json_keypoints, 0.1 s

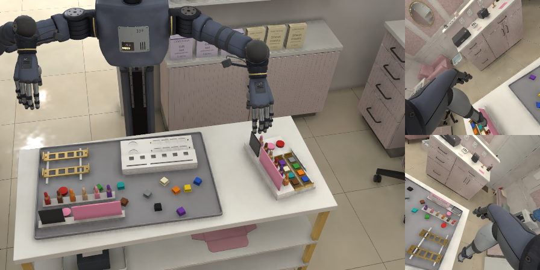R 503 -322 410, 0 0 -100, 100 0 0, 96, tips 15 -12 123, 21 106 124, 4 106 125, -13 107 122, -28 104 102. L 648 388 395, 0 0 -100, -100 -5 0, 96, tips 15 12 123, 21 -106 124, 4 -106 125, -13 -107 122, -28 -104 102. Base. Camera 1771 39 1468, -70 11 -71, 11 99 5
{"right": {"points": [502.6, -322.4, 530.3, 444.6, -322.5, 410.4, 560.6, -322.5, 410.3], "thumb": [14.9, -12.0, 123.1], "index": [21.1, 105.6, 124.2], "middle": [3.9, 106.3, 125.3], "ring": [-12.5, 106.7, 121.6], "little": [-28.1, 104.4, 102.2]}, "left": {"points": [647.1, 387.8, 514.6, 589.7, 384.7, 394.4, 705.5, 390.6, 394.9], "thumb": [15.0, 12.0, 123.1], "index": [21.1, -105.6, 124.2], "middle": [4.0, -106.2, 125.3], "ring": [-12.6, -106.9, 121.5], "little": [-28.1, -104.4, 102.2]}, "base": [0.0, 0.0, 0.000]}

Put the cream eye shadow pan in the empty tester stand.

{"right": {"points": [503.2, -323.1, 529.9, 445.1, -323.1, 409.9, 561.1, -323.1, 409.9]}, "left": {"points": [648.2, 386.9, 514.7, 590.6, 383.9, 394.5, 706.4, 389.8, 394.8]}, "base": [0.0, 0.0, 0.076]}
